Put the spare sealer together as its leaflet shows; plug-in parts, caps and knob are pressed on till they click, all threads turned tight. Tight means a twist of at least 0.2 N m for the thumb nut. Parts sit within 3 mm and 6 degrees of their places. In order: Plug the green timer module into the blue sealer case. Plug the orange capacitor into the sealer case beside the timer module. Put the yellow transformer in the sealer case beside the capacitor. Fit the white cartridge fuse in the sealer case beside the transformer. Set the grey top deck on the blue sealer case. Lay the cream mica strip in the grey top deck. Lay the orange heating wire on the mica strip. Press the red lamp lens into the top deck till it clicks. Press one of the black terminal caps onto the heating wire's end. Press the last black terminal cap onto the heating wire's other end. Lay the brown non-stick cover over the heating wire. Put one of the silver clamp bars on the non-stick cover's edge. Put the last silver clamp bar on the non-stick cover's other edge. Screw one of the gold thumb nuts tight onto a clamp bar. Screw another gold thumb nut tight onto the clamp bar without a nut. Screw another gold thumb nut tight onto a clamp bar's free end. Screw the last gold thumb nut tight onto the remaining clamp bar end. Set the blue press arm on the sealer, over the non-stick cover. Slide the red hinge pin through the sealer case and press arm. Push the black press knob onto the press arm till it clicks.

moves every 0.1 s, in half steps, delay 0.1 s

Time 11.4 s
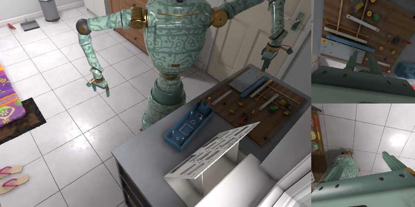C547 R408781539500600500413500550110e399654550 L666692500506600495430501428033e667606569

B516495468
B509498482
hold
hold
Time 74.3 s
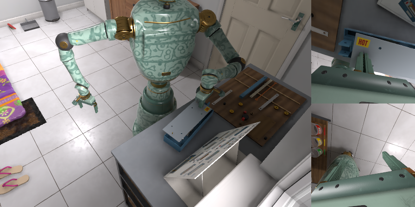C547 R395781496500600500406500534110e385654506 L573725457499600501437500423003e624685507

L503510503
hold
hold
hold
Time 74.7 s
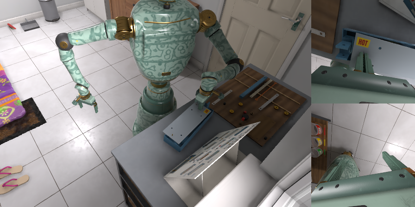C547 R395781496500600500406500534110e385654506 L573728458498600500437499423003e624686508

L503504503497496500500
L505510504496492502500
L505512504
L502510501497498500500
L500508500
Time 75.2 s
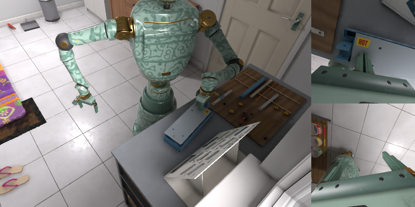C547 R395781496500600500406500534110e385654506 L574730458498600499440498420003e624688510

L500510500
L500514500
L500516500
L499514502
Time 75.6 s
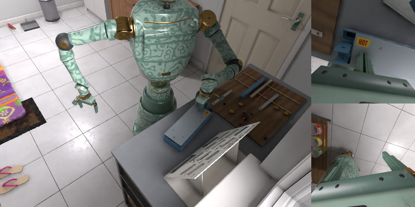C547 R395781496500600500406500534110e385654506 L574733458498600498440498420003e624690511

L499510502
hold
L500500500
hold
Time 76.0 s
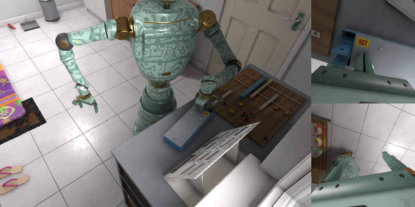C547 R395781496500600500406500534110e385654506 L574735458498600498440498420003e623690511

hold
L500500500500498500510
hold
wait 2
L500494500e499504502
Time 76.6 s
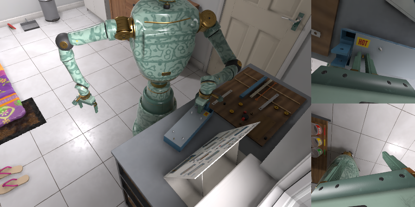C547 R395781496500600500406500534110e385654506 L574735458499600499440498420013e623690511

L500480500
L495458509
L487434523500502500500
L474430541500502500514
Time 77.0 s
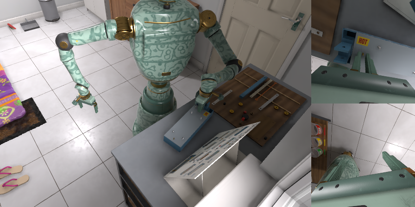C547 R395781496500600500406500534110e385654505 L573729459498600498440498420013e626686509

L466438555
L467464550
L478496533e506484492
L489512520e504498501
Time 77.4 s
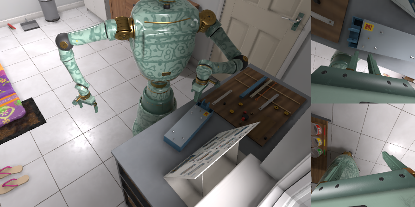C547 R395781496500600500406500534110e385654505 L566718469498600498440497420027e628679506

Le502502504
hold
hold
hold
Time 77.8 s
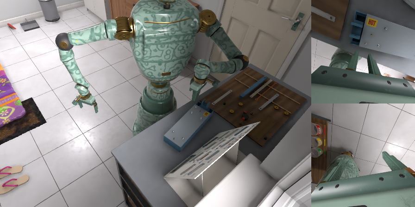C547 R395781496500600500406500534110e385654506 L566720471498600498440498420027e628679506

B496500500
B483501501
B468502501
B458502501
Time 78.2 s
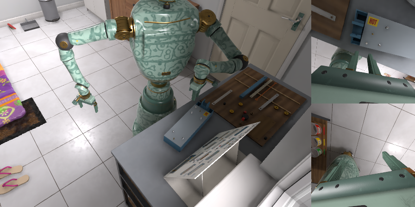C547 R394781500500600501406500534110e384654512 L565720475498600499440498420027e627679513

L498498506 B454502501
B461502501
B474502501
hold
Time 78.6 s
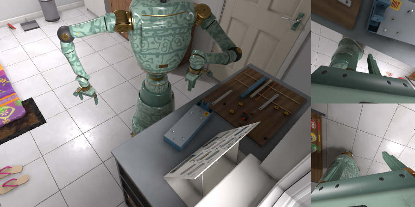C547 R391781518500600500406500533110e381654528 L561720493498600498440498420027e624679529

hold
hold
hold
hold
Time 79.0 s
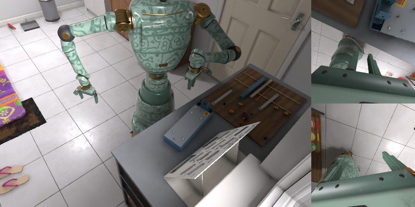C547 R391781519500600500406500533110e381654528 L561720494498600498440498420027e624679530

hold
hold
hold
hold
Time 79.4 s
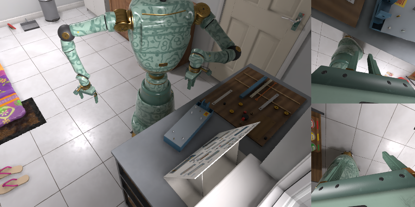C547 R391781519500600500406500533110e381654528 L561720494498600498440498420027e624679530

L517486504
L541476507500498500500
L575478513500488500500
L608486519500476500500e567478579
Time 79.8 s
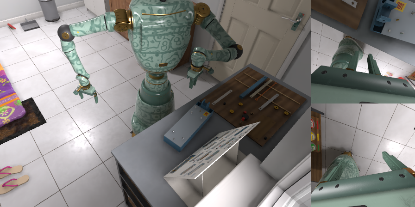C547 R391781519500600500406500533110e381654528 L567717495498600498442498419027e631675535

L627496522502464501500e568478600
L633504524503458500500e560472604
L634508522503452500500
L632512523503446500500
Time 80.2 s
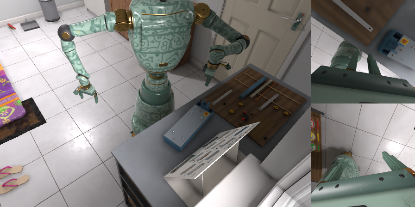C547 R391781519500600500406500533110e381654528 L595716500498600499466498406027e644669557

L630514521503444500500
L632516523501442498500
L632518523501442498500
L630520521501442498500
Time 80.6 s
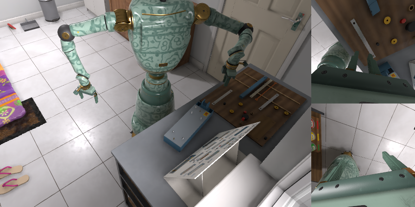C547 R391781519500600500406500533110e381654528 L623720505499600500509500400027e649660574

L632524523501444498500
L633526521500446500500
L630530521500450500500
L627534522501456498500
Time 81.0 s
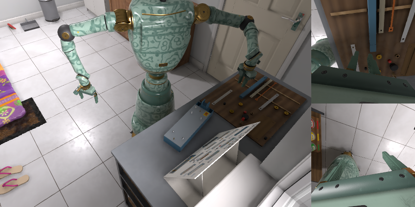C547 R391781519500600500406500533110e381654528 L652725509499600500548501412027e650655580

L620538521501466498500
L610544518501476498500
L578542512
L545538508
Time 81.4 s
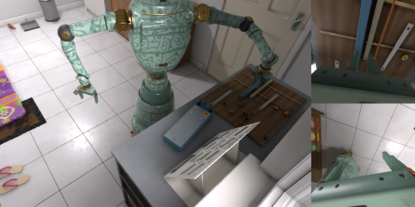C547 R391781519500600500406500533110e381654528 L677733514499600501567502426027e649660577

L516522503498500499500
L501508498
hold
hold
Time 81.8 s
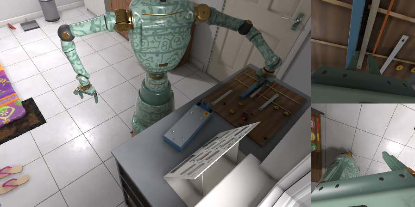C547 R391781519500600500406500533110e381654528 L681737515499600500567501426027e649661576

hold
hold
L511500512501500498500
L522500521
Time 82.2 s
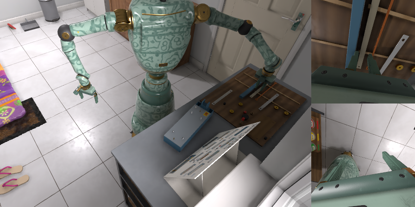C547 R391781519500600500406500533110e381654528 L681738515500600501567501426027e649661576

L517498517
hold
hold
hold
L503494503500506500500
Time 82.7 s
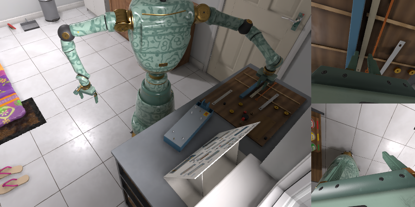C547 R391781519500600500406500533110e381654528 L683737517500600501567501426027e649661577

L506490505500516500500
L509488508500528500500
L508492509500540500500
L510496510500554500500
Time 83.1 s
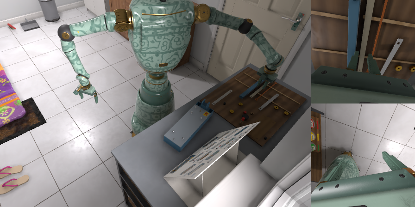C547 R391781519500600500406500533110e381654528 L685735519500600501555501416027e649659578

L511496512500562500500
L512496510500566500500
L511496509500566500500
L510498510502566501500
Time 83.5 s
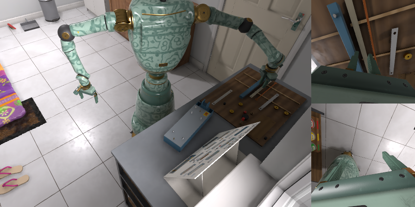C547 R391781519500600500406500533110e381654528 L687735521500600501512501401027e649659579

L510498510502564501500
L509498508500564500500
L509498508500566500500
L509498508500564500500
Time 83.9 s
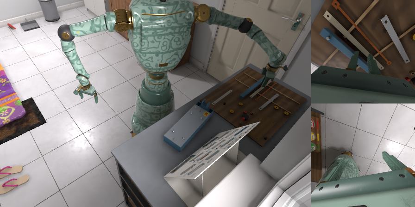C547 R391781519500600500406500533110e381654528 L689734523500600501463501407027e649659579

L508498509500562500500
L508500509500562500500
L509500508500566500500
L509500508500566500500
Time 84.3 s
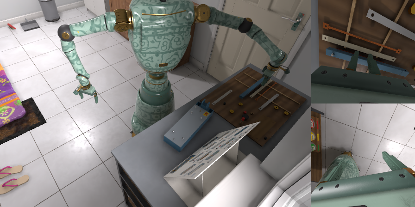C547 R391781519500600500406500533110e381654528 L691734524500600501424500434027e649660579

L509500508500566500500
L508500509500566500500
L508500509500566500500
L509500508500566500500
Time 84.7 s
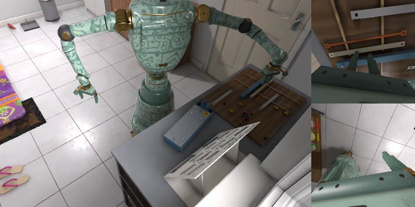C547 R391781519500600500406500533110e381654528 L693734526500600501402500479027e649660579

L509500508500564500500
L511500509500562500500
L510502510500562500500
L510504510500564500500
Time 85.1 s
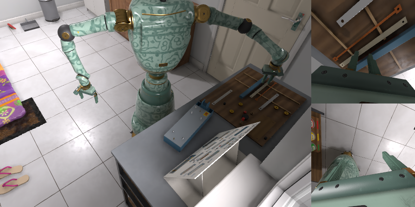C547 R391781519500600500406500533110e381654528 L695735528499600501404499526027e649661579

L512504510498564499500
L512504510498558499500
L511504512501546498500
L510508510501532498500
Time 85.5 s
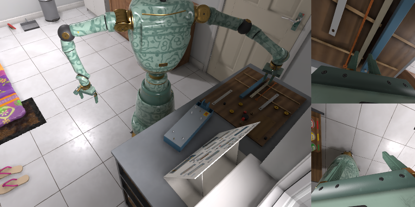C547 R391781519500600500406500533110e381654528 L698736530500600500425499566027e649662579

L509512508500516500500
L505508504500506500500
L500502500500502500500
hold
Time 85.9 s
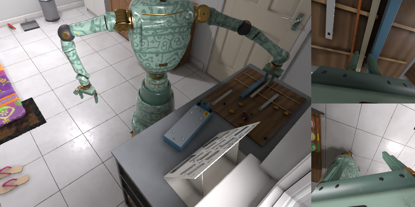C547 R391781519500600500406500533110e381654528 L699737531500600501433499574027e648663578

hold
L502510501
L502522501
L500528500
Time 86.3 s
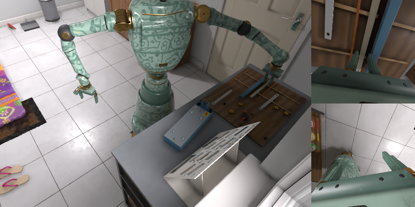C547 R391781519500600500406500533110e381654528 L699739531500600501433499574027e648665578

L500530500
L500520500
L500510500
hold
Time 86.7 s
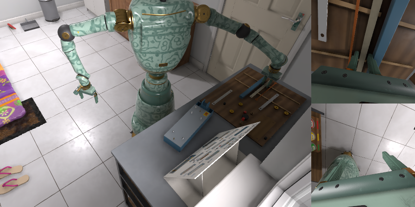C547 R391781519500600500406500533110e381654528 L699744531500600501433499574027e647667576

hold
L500500500498498499473
hold
L499500502500500500500
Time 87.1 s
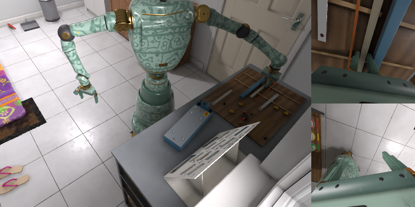C547 R391781519500600500406500533110e381654528 L699745531500600500432500574017e647667576

hold
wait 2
L502488501
L498476499
L486470486
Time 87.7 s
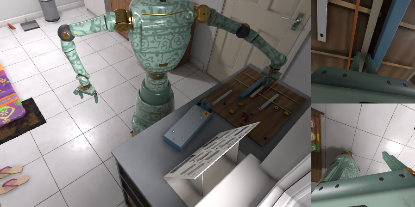C547 R391781519500600500406500533110e381654528 L699743531500600500432500574017e648666577

L469468469
L444468449
L420470437500498500500
L404474434
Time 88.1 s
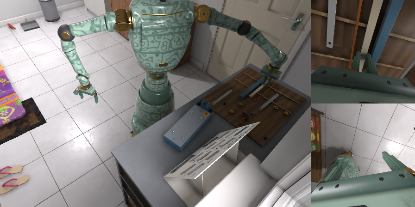C547 R391781519500600500406500533110e381654528 L690737523501600501432500574017e649662579

L394476434500498503500
L391480434500496503500
L388480434
L388480434499496502500
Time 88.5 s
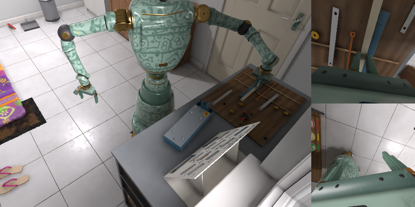C547 R391781519500600500406500533110e381654528 L668732509501600501430500572017e648664576

L388478434499496502500
L393480435500496500500
L394480434500496500500
L394480434500496503500
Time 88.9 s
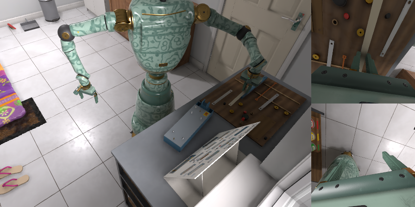C547 R391781519500600500406500533110e381654528 L644728494501600501428500570017e645670564

L393480435500496503500
L391482434500496500500
L393484432500496500500
L391484431499496502500
